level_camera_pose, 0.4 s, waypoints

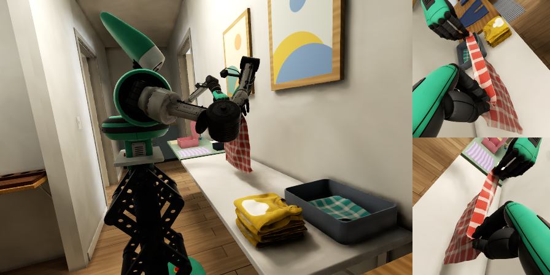R 144 56 905, 1 100 0, -23 0 97, 0, tips 16 41 125, 22 52 126, 5 49 126, -13 47 121, -28 49 109. L 73 56 1136, 0 100 0, -36 0 93, 0, tips 15 -41 125, 21 -53 126, 5 -49 127, -13 -47 122, -28 -49 109. Base. Camera 408, -1 16 99, 100 9 0
R536514476501600500477500597000t500500500i500500500m500500500r500500500l500500500 L518514534500600500464500593000t500500500i500500500m500500500r500500500l500500500 B500500500

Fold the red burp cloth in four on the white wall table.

R539514477501600499477501597000t505540477i496477489m500486492 L521514535t506461478i498524489m500513493
